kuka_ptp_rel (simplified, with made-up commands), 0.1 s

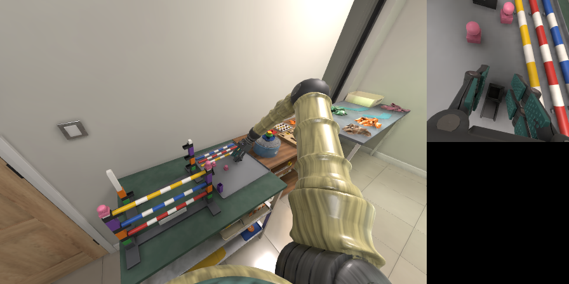R joints 123 46 -4 78 15 -49 56, 737 -599 42, 17 52 -84, 95 -31 0, 41. Torso joints 679. Base. Camera 127 -46 745, 71 -41 -57, -51 -86 0

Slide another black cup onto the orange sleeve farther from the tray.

PTP_REL {A1 -0.14, A2 -0.01, A3 0.07, A4 -0.09, A5 0.03, A6 0.01, A7 -0.03}
